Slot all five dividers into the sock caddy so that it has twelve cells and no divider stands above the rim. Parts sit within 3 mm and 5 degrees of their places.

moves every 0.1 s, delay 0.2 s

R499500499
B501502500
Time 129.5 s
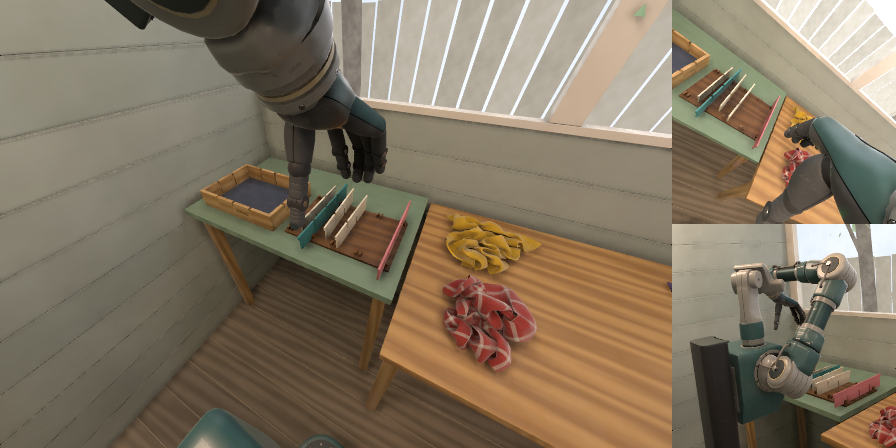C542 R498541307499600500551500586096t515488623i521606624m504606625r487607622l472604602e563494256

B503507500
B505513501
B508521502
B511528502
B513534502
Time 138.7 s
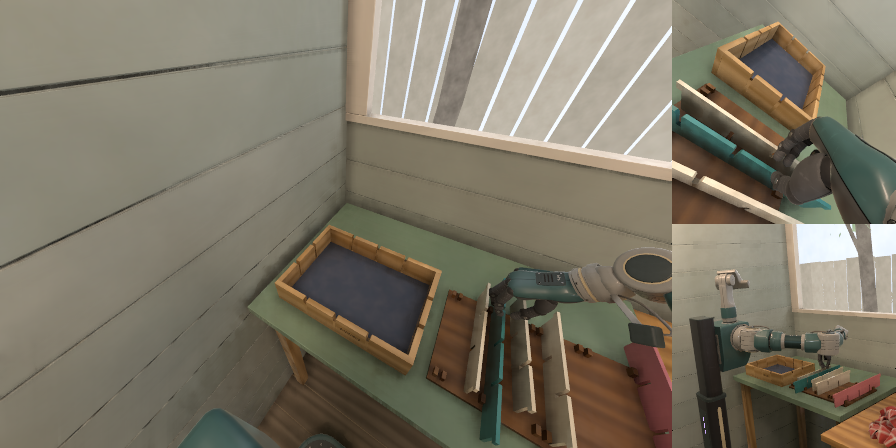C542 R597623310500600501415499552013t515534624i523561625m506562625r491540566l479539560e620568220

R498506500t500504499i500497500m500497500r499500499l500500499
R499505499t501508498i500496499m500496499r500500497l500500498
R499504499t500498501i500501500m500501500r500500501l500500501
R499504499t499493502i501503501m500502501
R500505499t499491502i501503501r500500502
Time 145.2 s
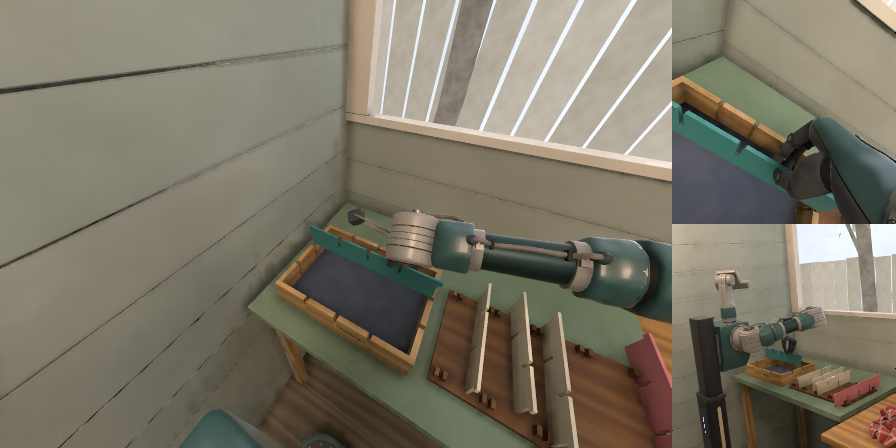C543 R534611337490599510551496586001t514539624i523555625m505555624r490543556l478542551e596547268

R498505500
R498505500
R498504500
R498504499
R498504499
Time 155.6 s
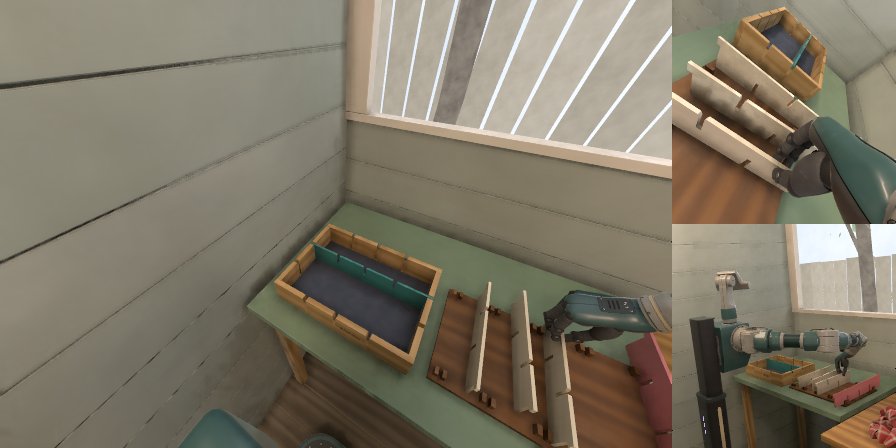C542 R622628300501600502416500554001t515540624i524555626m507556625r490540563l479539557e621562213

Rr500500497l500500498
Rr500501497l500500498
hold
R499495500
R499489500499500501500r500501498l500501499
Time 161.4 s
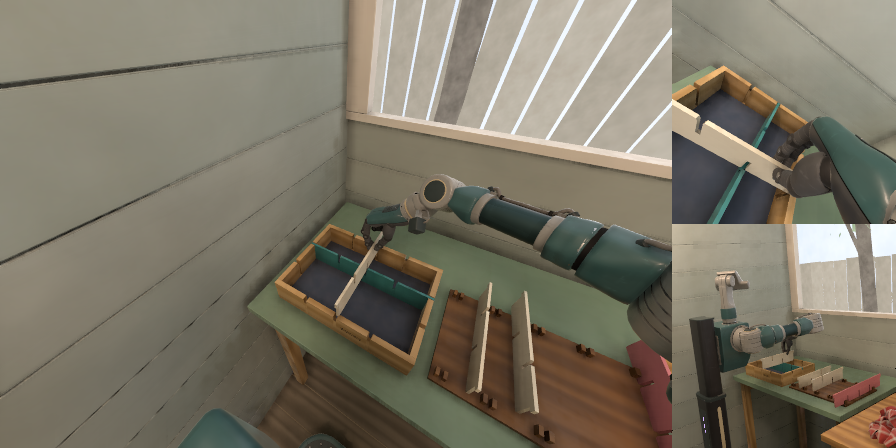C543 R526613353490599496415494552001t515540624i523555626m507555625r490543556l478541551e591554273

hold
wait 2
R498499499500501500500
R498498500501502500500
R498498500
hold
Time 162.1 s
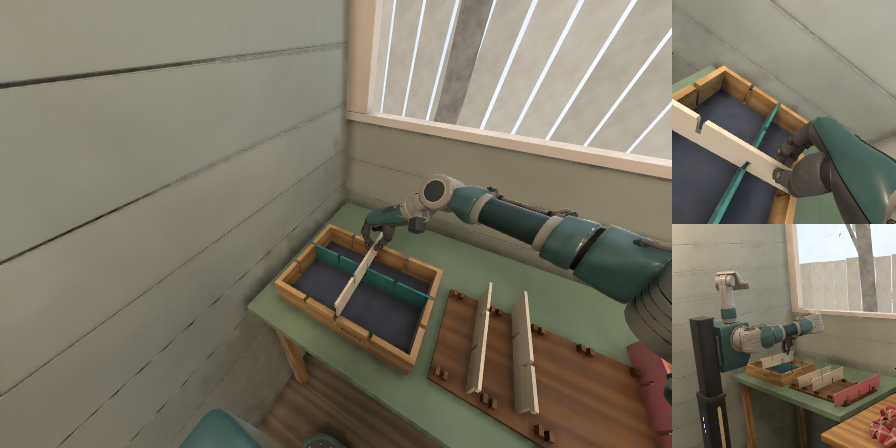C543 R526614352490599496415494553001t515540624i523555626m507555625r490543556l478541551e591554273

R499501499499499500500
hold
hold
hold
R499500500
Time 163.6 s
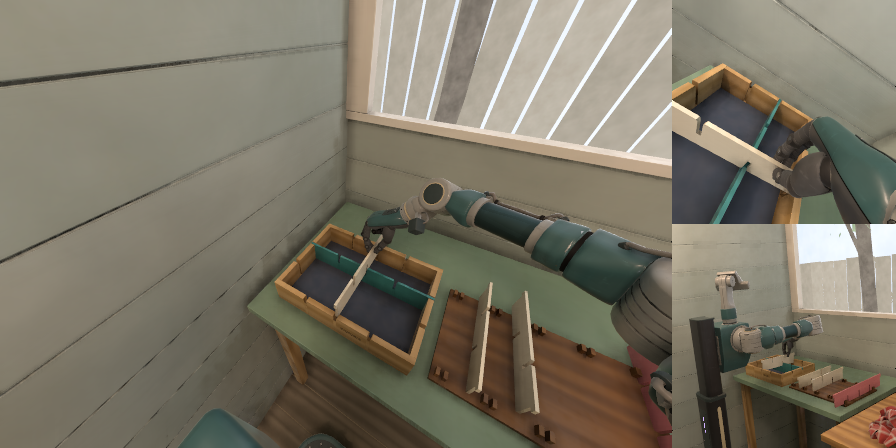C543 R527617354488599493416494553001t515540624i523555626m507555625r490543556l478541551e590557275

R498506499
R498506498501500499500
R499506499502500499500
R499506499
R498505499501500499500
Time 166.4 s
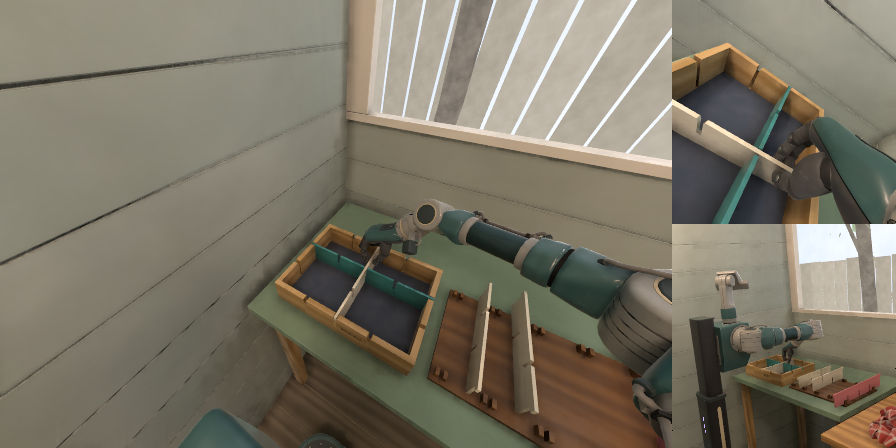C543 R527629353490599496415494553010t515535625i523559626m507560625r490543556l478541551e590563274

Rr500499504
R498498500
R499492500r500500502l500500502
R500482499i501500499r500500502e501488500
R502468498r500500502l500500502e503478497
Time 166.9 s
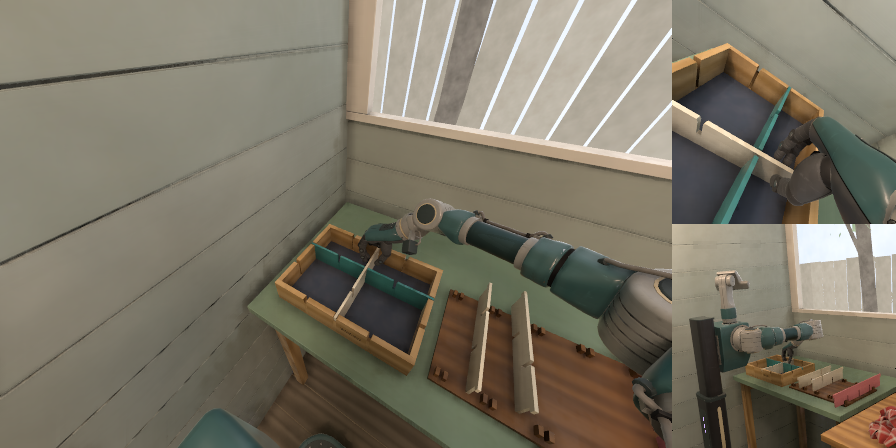C543 R526628353490599496415494553018t515530625i523563626m507563625r490540562l479539557e590563274

R509462495r500500502e508477492
R525470487500500499500r500500502l501500502
R541483479501500498500r500500502
R549494475501499498500
R550498475e528502466
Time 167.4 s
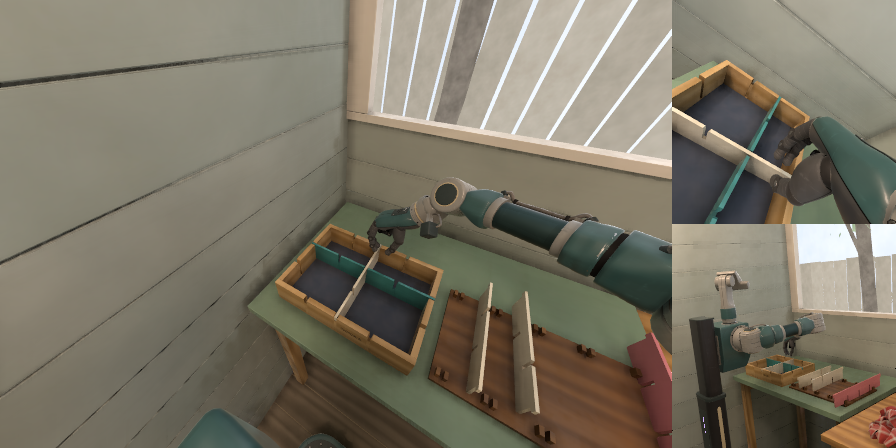C543 R537613348492600497415494553018t515530625i524563625m507563625r490540566l479539560e598553267

R550500475500499498500e524501468
R549500475500499498500e522502467
R549500475500499498500e520505467
R550500475501499498500e518504467
R550500475501499498500e515503470
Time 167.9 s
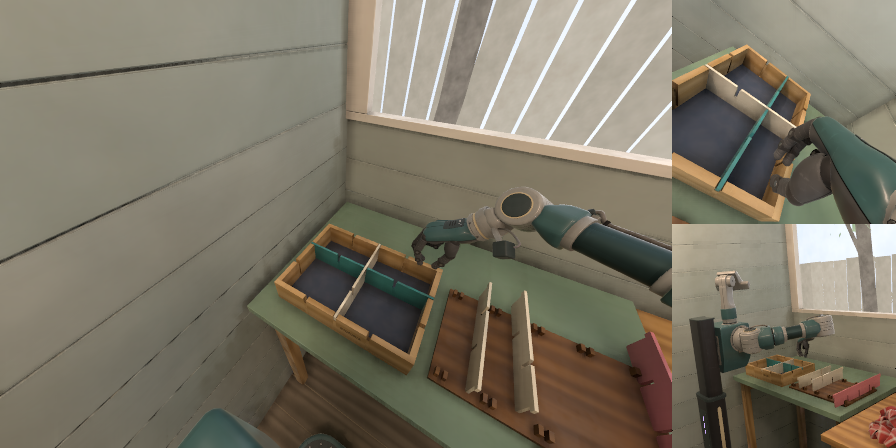C543 R563613336494600499414496551018t515530625i524563625m507563625r490540566l479539560e611554249

R550500475500499498500e513505469
R550499476500499498500e511505471
R550500476501499498500e509504474
R549500476e507501477
R548502476500499498500
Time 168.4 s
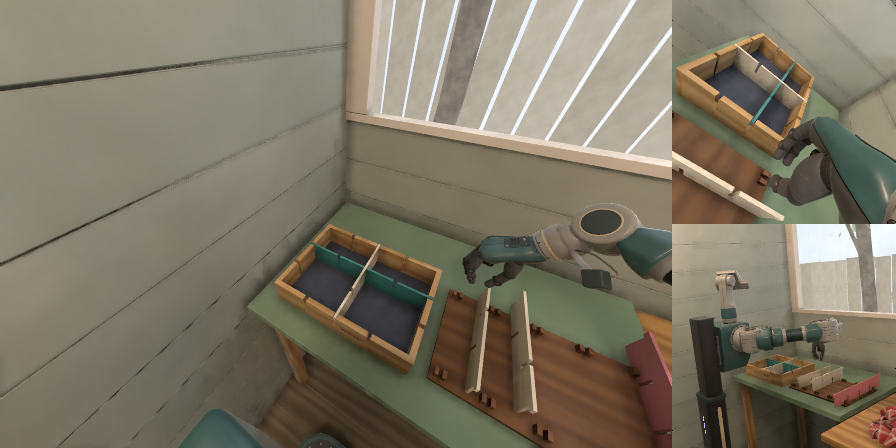C542 R590614323498600501413497550018t515530625i524563625m507563625r490540566l479539560e618557233

R544505478
R535512482500499499500
R520514489
R507513496
R500508499500500499500
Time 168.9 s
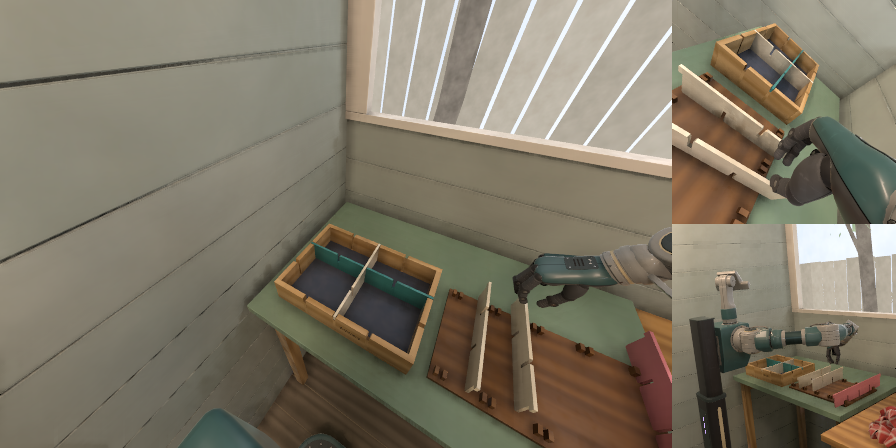C542 R611617313499600502413498549018t515530625i524563625m507563625r490540566l479539560e619559225

hold
hold
hold
R498504499
R497509499500500499500
R497513499
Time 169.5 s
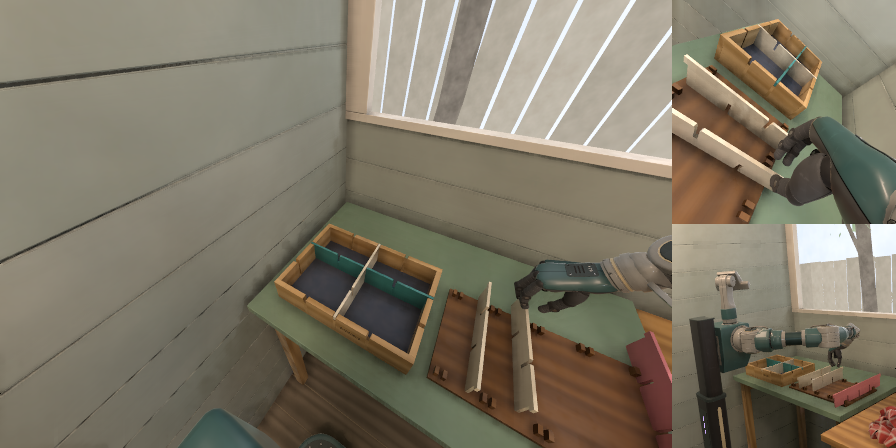C542 R611619313500600502413499549018t515530625i524563625m507563625r490540566l479539560e620560225

R498514499e500502503
R499513499e499503502
R499510500
hold
hold
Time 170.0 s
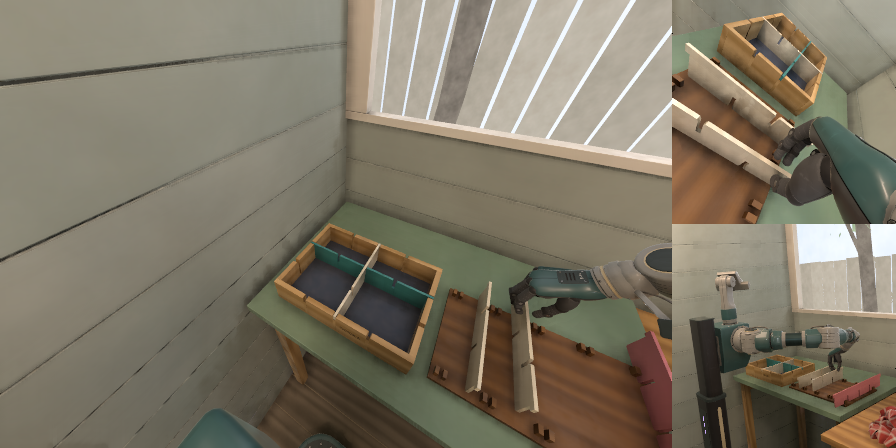C542 R611626313500600502413500549018t515530625i524563625m507563625r490540566l479539560e620562225

hold
Rt500506499i500496500m500495500
R499500499t500506499
Rt500505500i500496500m500495500
Rt500503500i500496500m500495500
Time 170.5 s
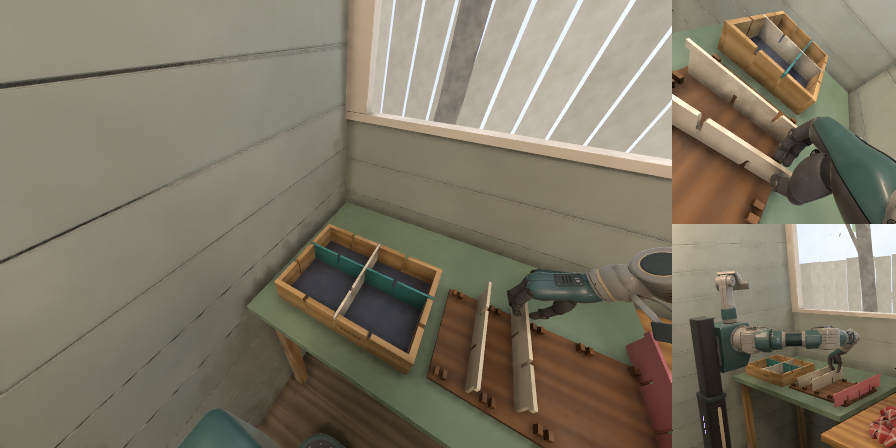C542 R611627313500600502413500549011t515534624i524560625m507559625r490540566l479539560e620563225

Rt500503500i500496500m500495500
R498499500t500504500i500496500m500495500
Rt500499500i500496500m499500500
Ri500495500
Rt500503499i499500500m500498499
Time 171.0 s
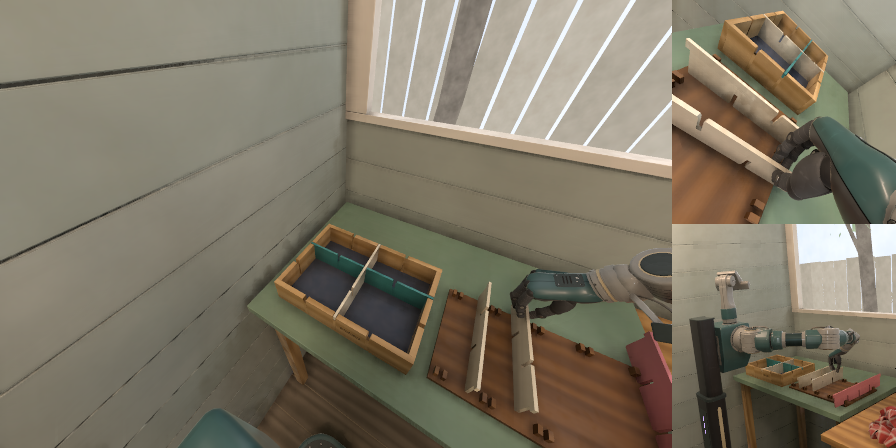C542 R611627313500600502413500549004t515536625i524555625m507555626r490540566l479539560e620563225

Rt501512497i498498499m500494498r500500499l500500499
Rt502519494i498495497m499491496r500500497l500500497
Rt502521492i498491496m499489495l501500497
Rm499489494r500500497
Rr500500497l501501497
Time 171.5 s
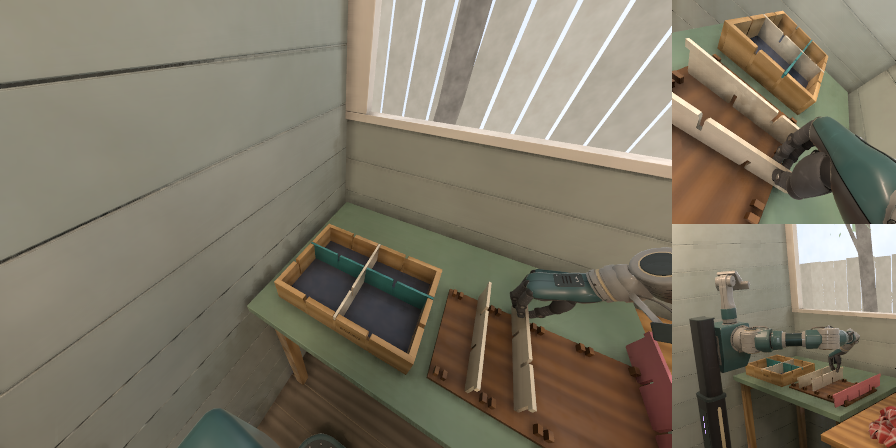C542 R611627313500600502413500549001t515538624i523555625m506554626r490540564l479539557e620563225

hold
Rr500500497l500500498
Rr500501497l500500498
R499496500
R499490500
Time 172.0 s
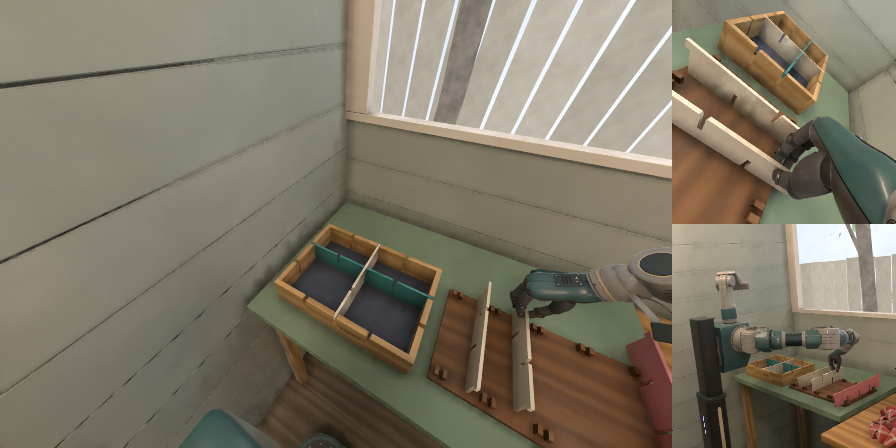C542 R611627313500600502413500549001t515539624i523554625m506554625r490540559l479540554e620563225

R499479500499500501500r500501498l500501498
R499468500498500501500
R499459500497500501500e499483505
R498455500496500502500r499501499l500501499e498481506
R493456503496500502500e497482509
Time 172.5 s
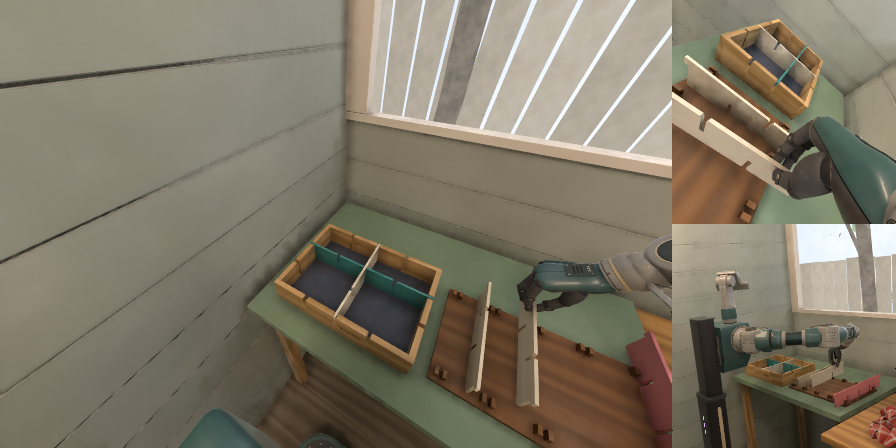C542 R611615313499600499413500549001t515538624i523555625m506554625r490542557l479541551e619558225

R484460509497500501500
R471471515498500501500
R459486520498501501500
R452498522e493494522
R449501524
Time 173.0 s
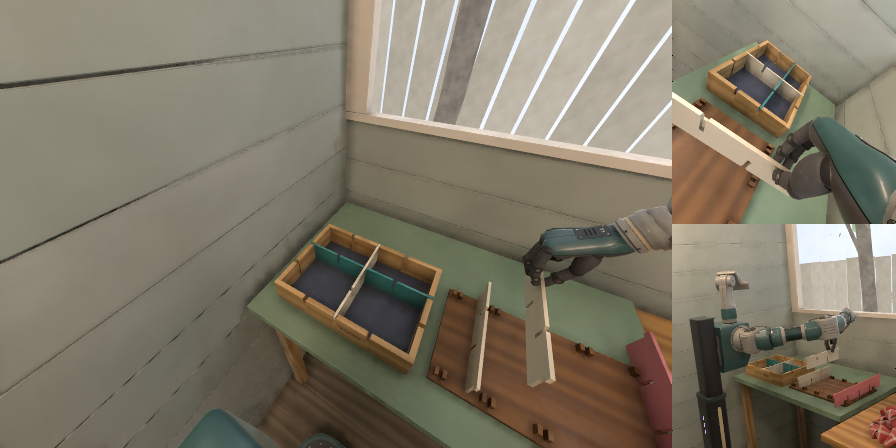C542 R601599318496600494413499549001t515538624i523555625m506554625r490542556l478542551e618551232

R450501523
R450501523500501500500
R450501523e488497528
R450501524t501519493e485494530
R450501524e483496531
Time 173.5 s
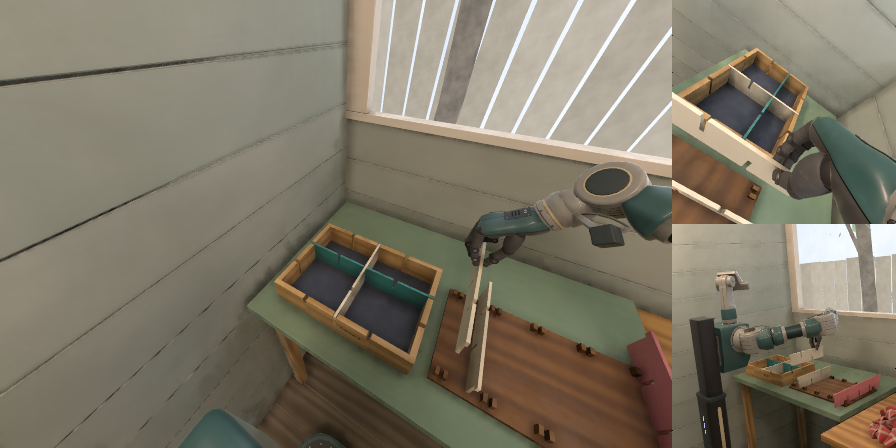C542 R575599331496600493413500550001t515538624i523555625m506554625r490542556l478542551e612549245

R450501524500501501500e481498531
R451501523e479498532
R451501523500501500500
R450501523
R450501524e471500532
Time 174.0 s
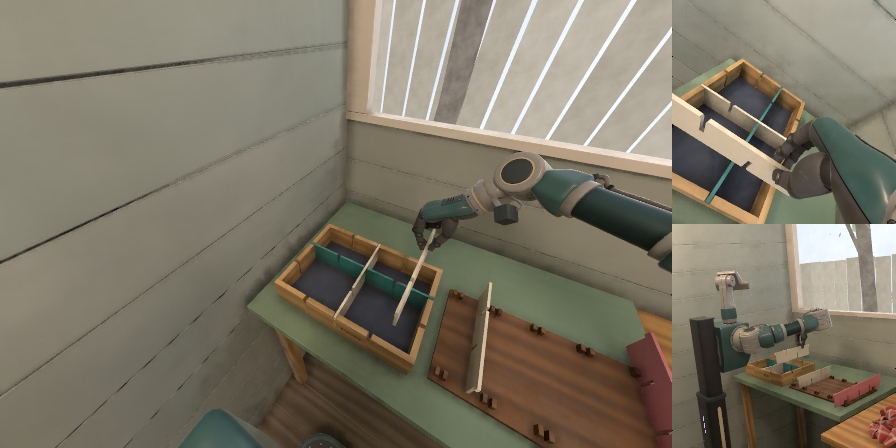C543 R550600343495600493414500551001t515538624i523555625m506554625r490542556l478542551e602547261

R450501524500501500500e468499531
R450500524e466501530
R450501523e464502528
R451501524e461503527
R455506522501501501500e462508526
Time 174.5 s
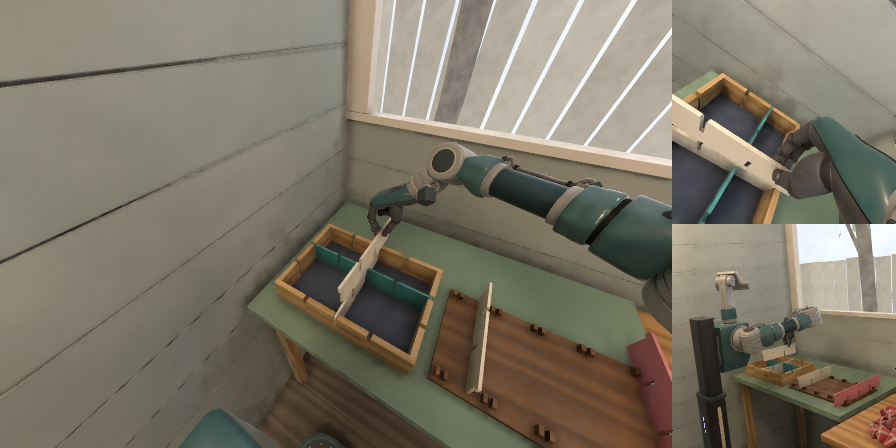C543 R525601356495600492414500552001t515538624i523555625m506554625r490542556l478542551e585546277

R461513518e468517521
R474518511e479523514
R487517505e489521508
R496512501e496515504
R499505499
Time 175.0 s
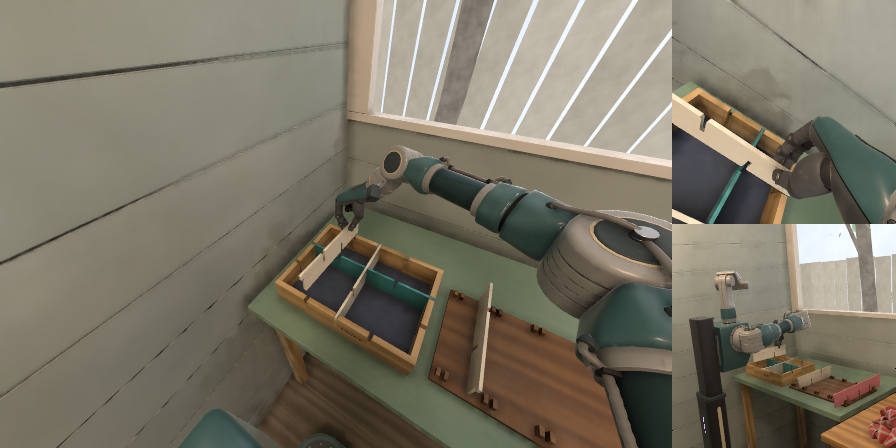C543 R508607364494600493415499552001t515538624i523555625m506554625r490542556l478542551e572554285

hold
hold
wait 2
Rt500519493
R500500499
hold
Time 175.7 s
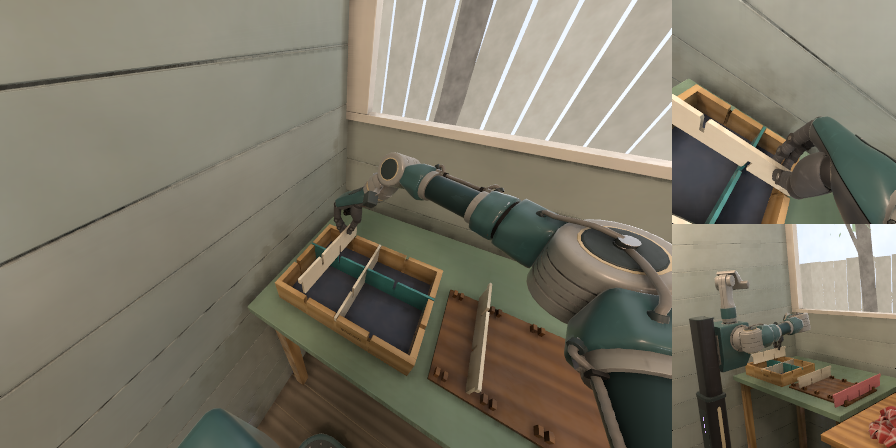C543 R508609364494600493415499552001t515538624i523555625m506554625r490542556l478542551e572556286

hold
R500499499
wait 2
R499500498500499500500
R499502498500498501500e500510500
R499503497501498502500e502515501
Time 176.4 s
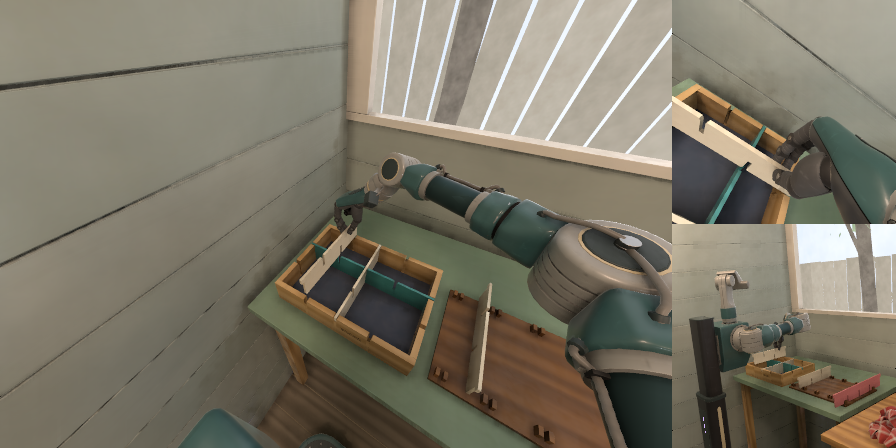C543 R508610364494600493415499552001t514538624i523554625m506554625r490542556l478542551e572556286

R499502498501498502500e503513498
R499502498
R499504498
R499504499501500500500
R498505499
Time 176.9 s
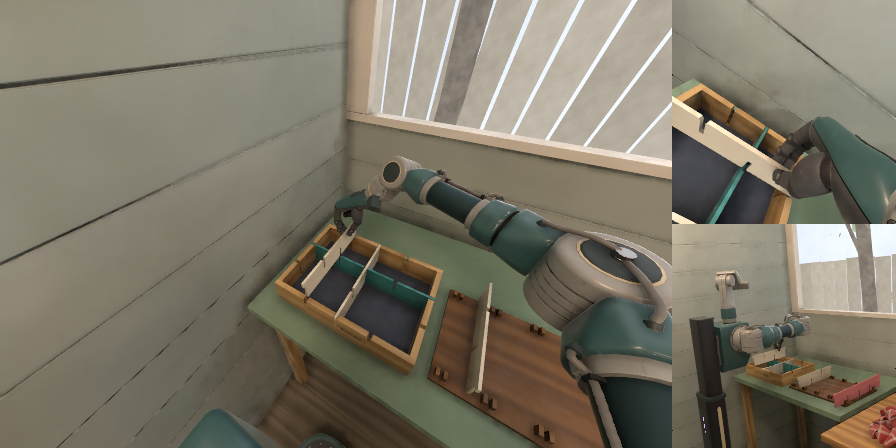C543 R508611363492600494413496550001t514538624i523554625m506554625r490542556l478542551e573560285

R499505499
R499504498
R500502498500500499500
hold
hold
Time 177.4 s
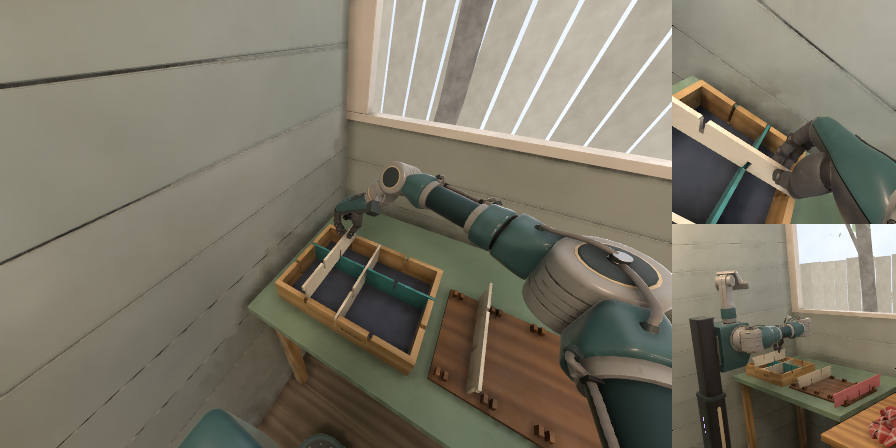C543 R508614363493600495413496550001t514538624i523554625m506554625r490542556l478542551e574561285

hold
R499500500
R498502500498499500500
R498504500497499500500
R499505501
R500505501498500501500
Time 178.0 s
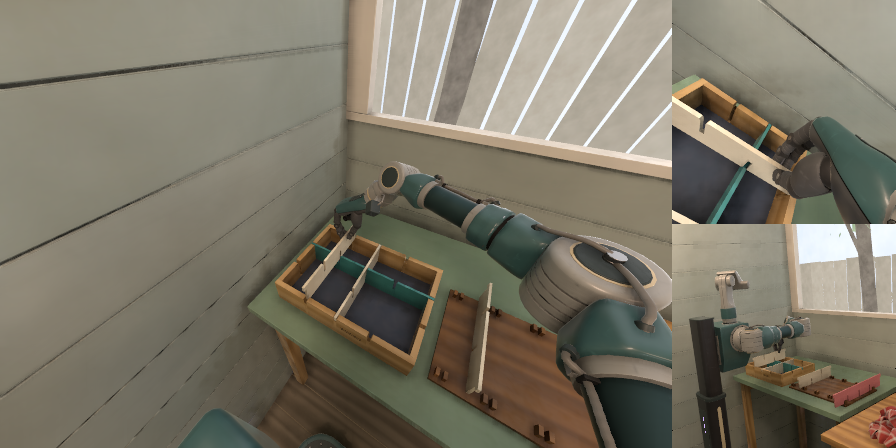C543 R508614363493599493413498549001t514538624i523554625m506554625r490542556l478542551e572562286

R500505500
R500505500
R501504501
R501504501
R500505500
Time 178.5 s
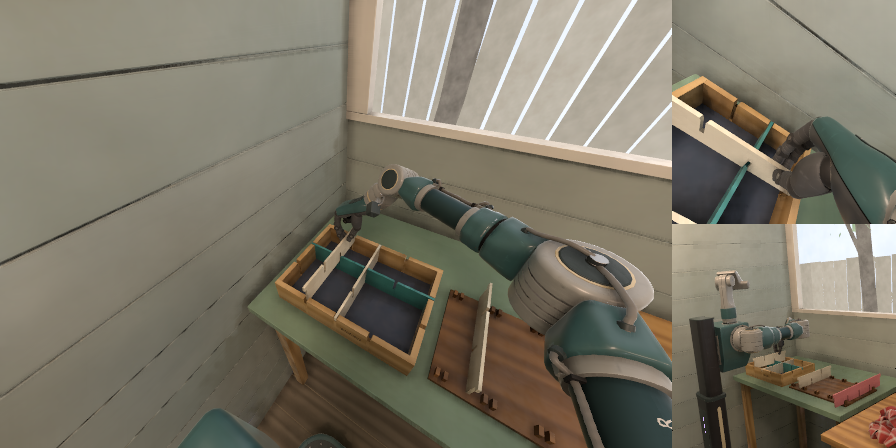C543 R508617364492599491413498549001t514538624i523554625m506554625r490542556l478542551e571564286

R499505499
R499506499501500499500
R499506498502500499500
R500506498502500499500
R500505498
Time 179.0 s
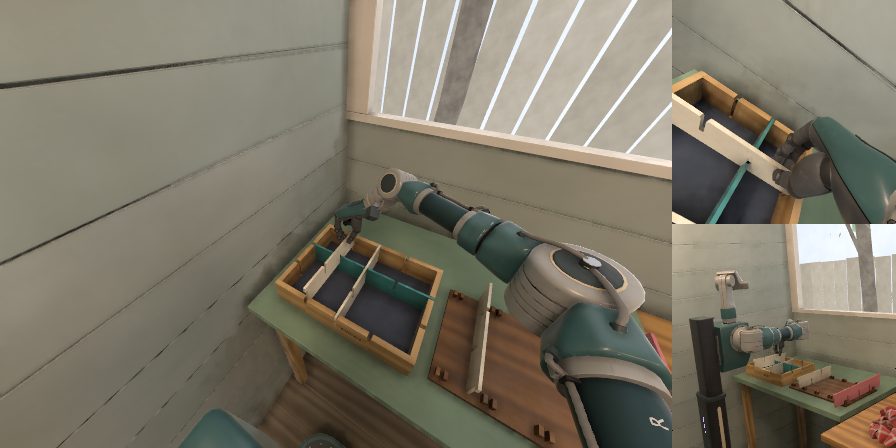C543 R508620364493599492413498549001t514538624i523554625m506554625r490542556l478542551e571566286

R499505498501500499500
R499506499
R499506499
R499505499
R499505499
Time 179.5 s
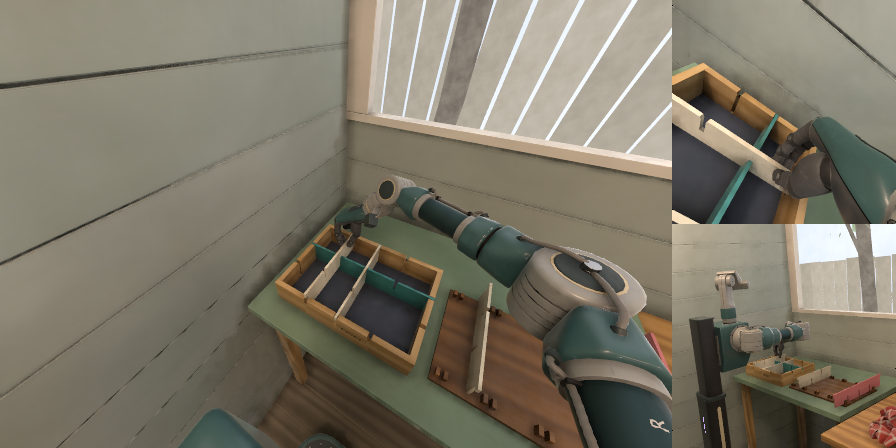C543 R508623364494600494413498549001t514538624i523555625m506554625r490542556l478542551e571567286

R499505499e499510499
R499506499
R500506499
R499505499501500500500
R499505499
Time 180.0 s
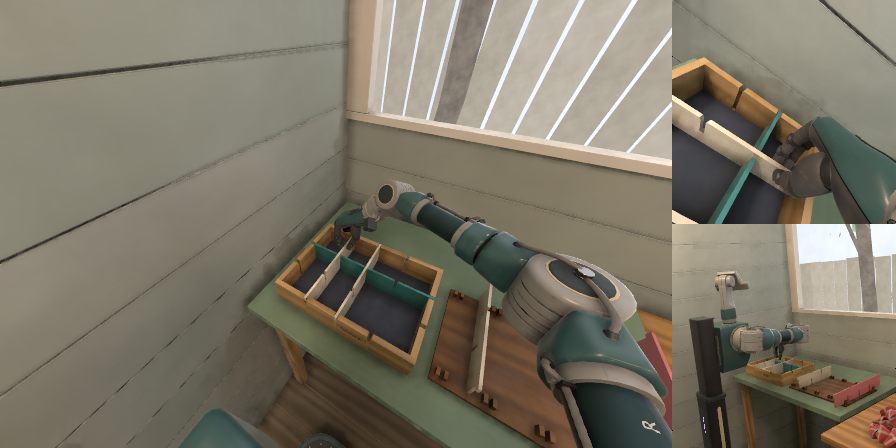C543 R508626364494600493413498549001t514538624i523555625m506554625r490542556l478542551e571570286

R499504499
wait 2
Rt499513495i499494498m500492496
Rt500504499i500498499m500498499
Rt500499500i500501500m500501500
Rt500499500i500502500m499502500
Rt500499500i500502500m500502500
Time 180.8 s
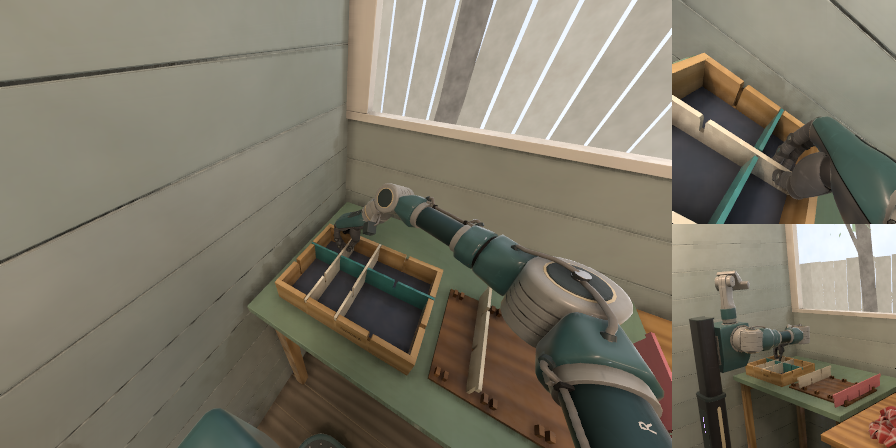C543 R508628364494600494413497549004t514536625i524556625m506555625r490542556l478542551e571571285

Rt500498500i500502500m500502500
R499500499t500494500i500506500m500506500r500499502l500499501
Rm500507500r500500504l500499504
Rr500499503l500499503
Rt501499500i500502500r500499506l501499505
hold
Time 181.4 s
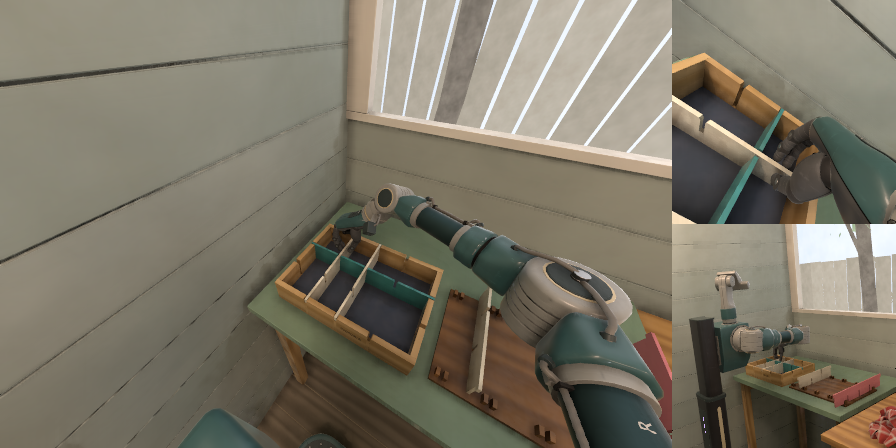C543 R508628364494600494413497549016t514531625i524562625m506562625r490542559l478540553e571571285

Rr500499505l500500503
R500498499r500500502l500500502
R500493499r500500502
R500485499
R501472498l501500501
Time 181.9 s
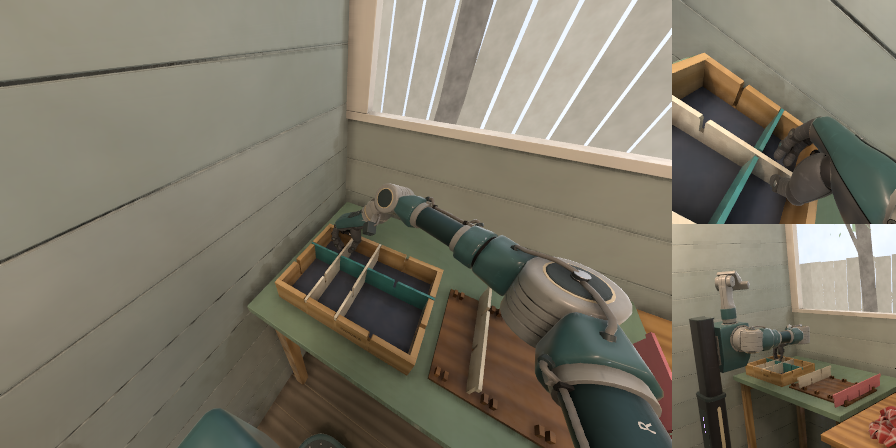C543 R508627364494600494413498549018t515530625i524563625m506563625r490540565l478540558e571571285

R505464493500500499500
R516469480500501499500e527480487
R528480468501501499500e541482478
R535491460
R536497458
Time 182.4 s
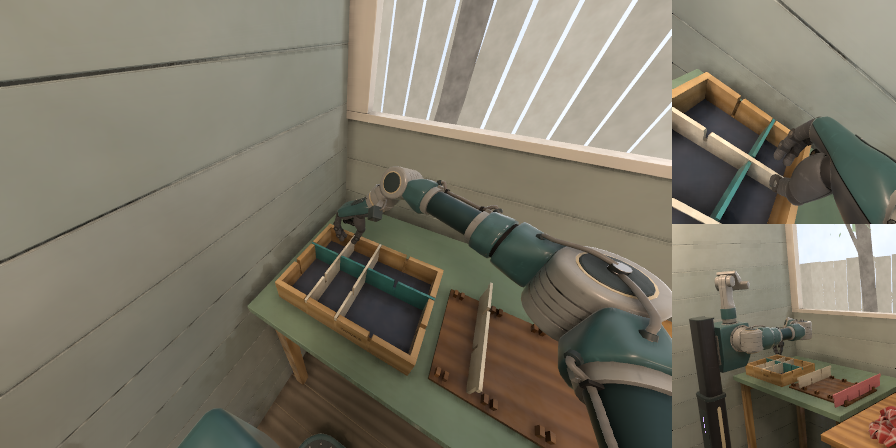C543 R513614359495600495413498550018t515530625i524563625m506563625r490541566l479540559e583562280

R536499458500501499500
R535500458501501499500e539495460
R535500458
R535499459500500499500
R535501459500500499500
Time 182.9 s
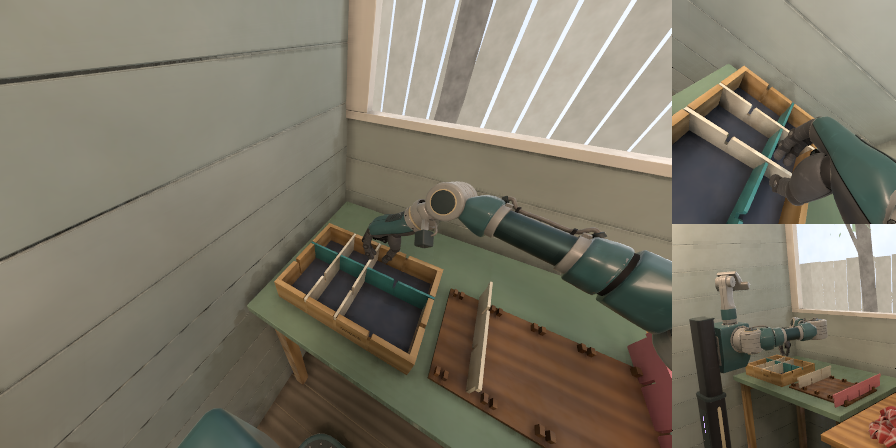C543 R532612338496600498414498551018t515530625i524563625m506563625r490541566l479540559e604560260

R535500459500501499500
R535500459500501499500
R535499459
R534499459501500499500e517497448
R534499459501500498500e513496447
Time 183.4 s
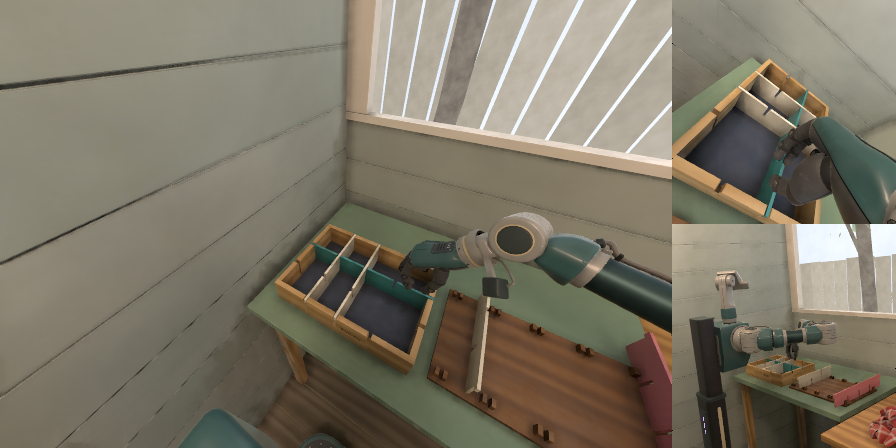C542 R551612317498600499414498552018t515530625i524563625m506563625r490541566l479540559e617562235

R535499460e510499446
R534501461500501499500e506503447
R530506465e502503452
R524512471500500499500
R514515483
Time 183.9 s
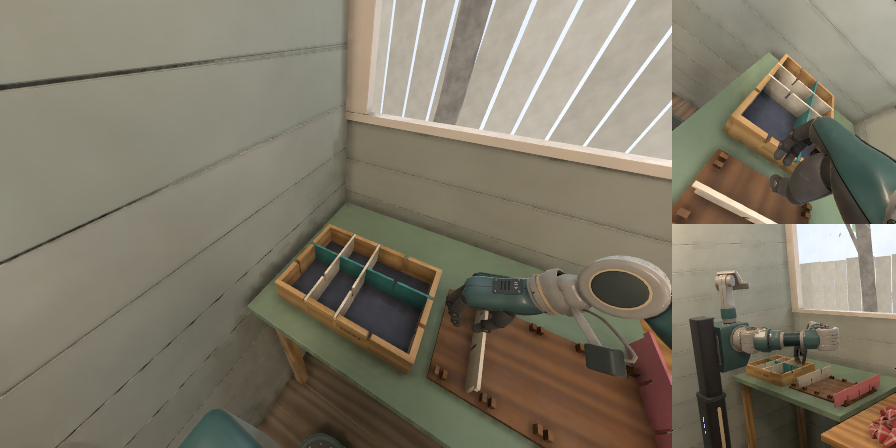C542 R569612296500600502415499553018t515530625i524563625m506563625r490541566l479540559e621561208

R505513493
R500508499
hold
hold
hold
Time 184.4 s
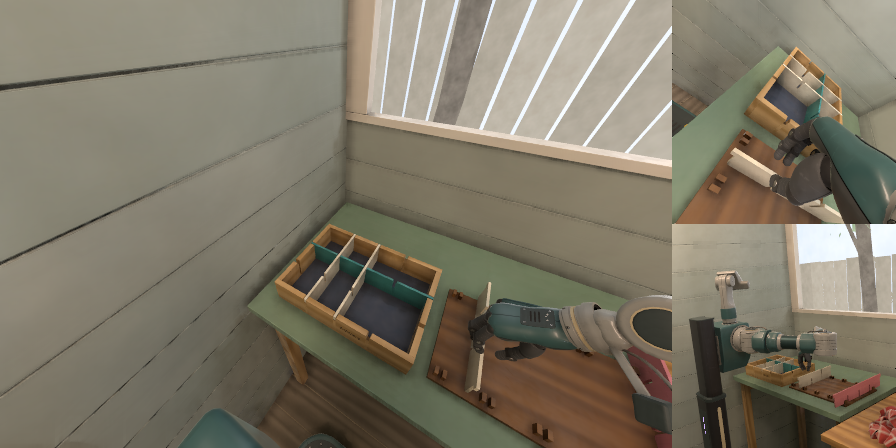C542 R575619290500600501415500553018t515530625i524563625m506563625r490541566l479540559e621563203

hold
hold
R497499500
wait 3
R499506501
R499512501
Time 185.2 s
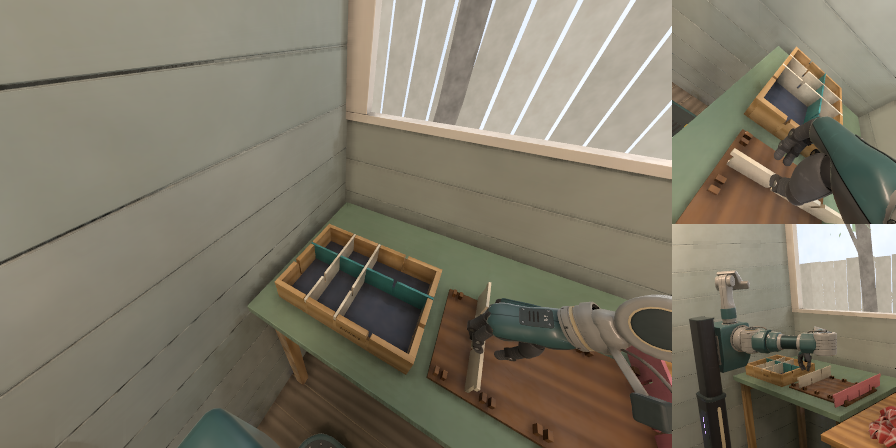C542 R575618290501600501415500553018t515530625i524563625m506563625r490541566l479540559e621563203

R499516501
R499516500501501500500
R498515500
R498512499
R499507500
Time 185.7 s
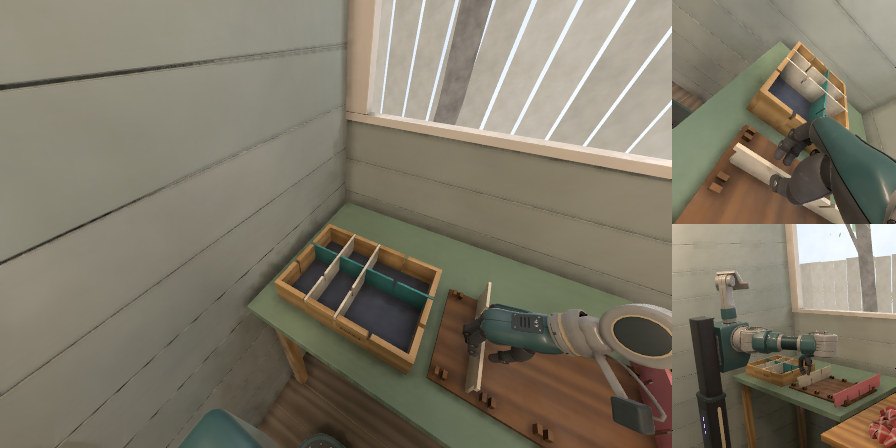C542 R575626291500600502415499553018t515530625i524563625m506563625r490541566l479540559e621565203

hold
hold
Rt500504500i500498500m500497500
Rt500506500i500496500m500495500
Rt500506500i500496500m500495500
Rt500506500i500495500m500495500
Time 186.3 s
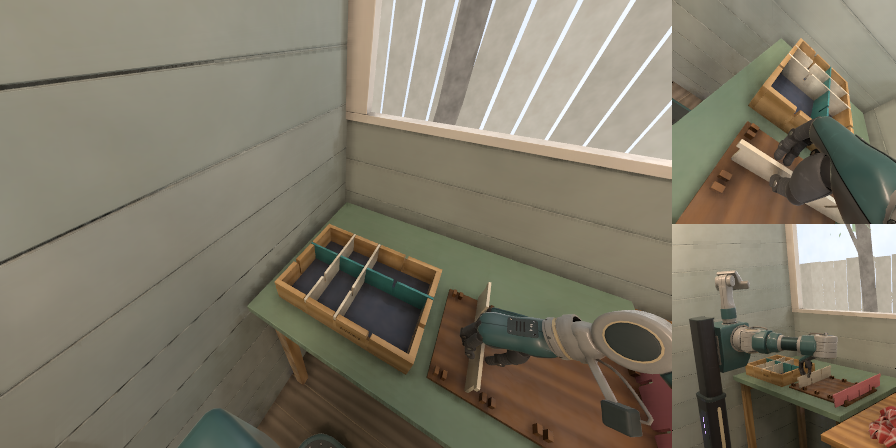C542 R575628291500600502415499553015t515532625i524562625m506562625r490541566l479540559e621566204

Rt500506500i500495500m500495500
Rt500506500i500495500m500495500
Rt500501499i500495500m500500499
Rt501510497i499497499m500496498r500500499
Rt502518493i498494497m499493496r500500497l500500498
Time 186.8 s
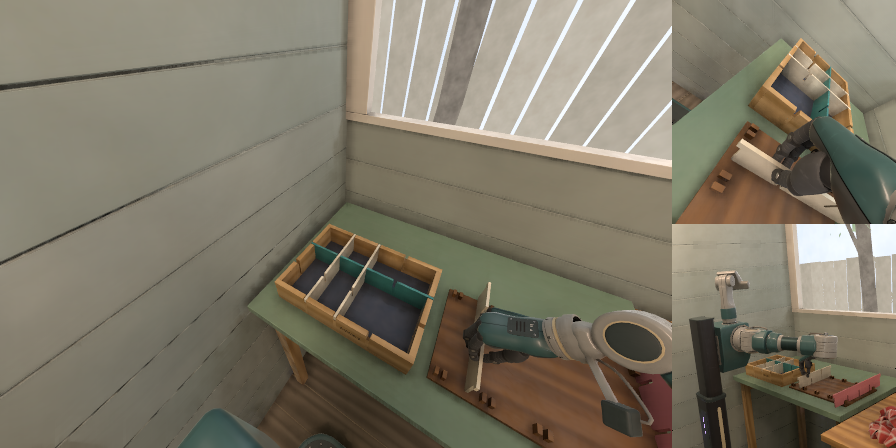C542 R575628291500600502415499553003t515538626i524556626m506556626r490541566l479540559e621566204

Rt502524490i498492495m499490495
Rt502522491i498491496r500500497l501500497
Ri498490496r500500497
Rm500489495l501501498
Rr500500497l500500498
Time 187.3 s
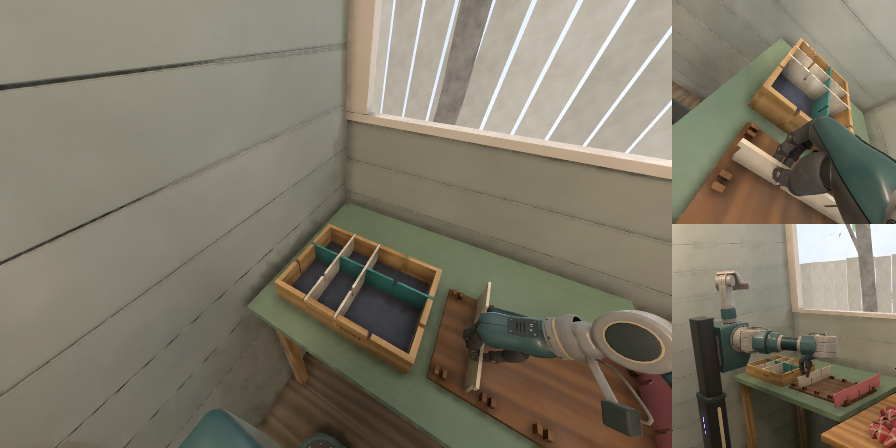C542 R575628291500600502415499553001t515540625i524556625m506556625r490540562l479540556e621566204

hold
R498498499r500501497l500500498
R498493499
R498485500501500499500r500501497l500501498
R499473500502500499500
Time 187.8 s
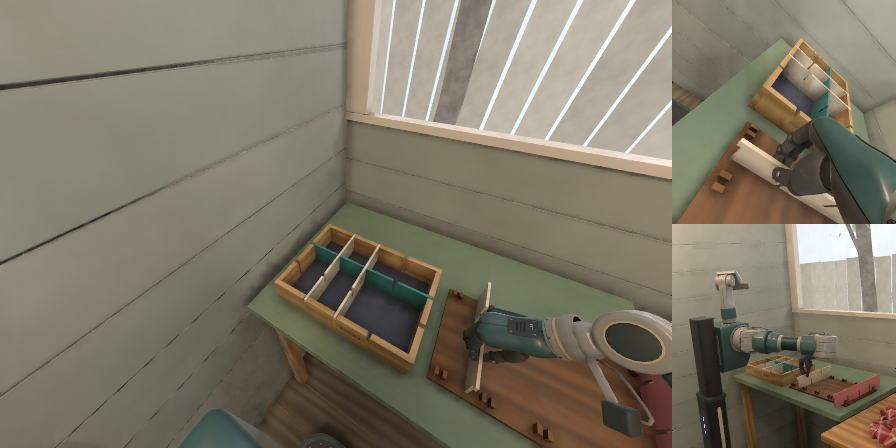C542 R575627291500600502415499553001t515540625i524556625m507556625r490541558l479540553e621566203

R499462499502500498500e500486494
R498455499503500498500r500501499l500501499e500484494
R497454500503501498500e499485494
R497460503503505498500
R495467506502510498500
